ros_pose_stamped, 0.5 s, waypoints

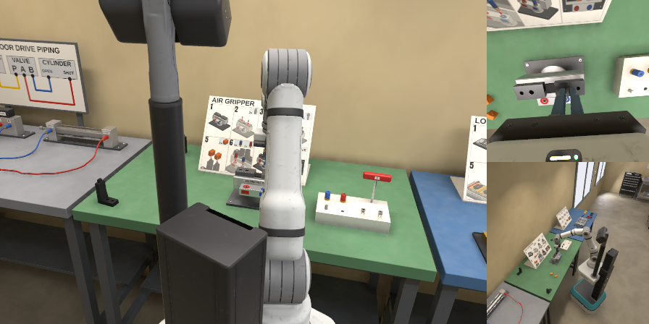R 478 288 137, 0 0 -100, 38 -93 1, 9. Base. Camera -468 -286 678, 73 53 -43, 59 -80 2
pose: {position: {x: 0.4783, y: 0.2876, z: 0.1366}, orientation: {x: 0.981, y: 0.193, z: 0.002, w: 0.002}}
gripper: {position: 0.0087}
base: {forward: 0.0000, left: 0.0000, turn_left: 0.000}

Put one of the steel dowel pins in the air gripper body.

pose: {position: {x: 0.4784, y: 0.2877, z: 0.1271}, orientation: {x: 0.981, y: 0.193, z: 0.002, w: 0.002}}
gripper: {position: 0.0000}
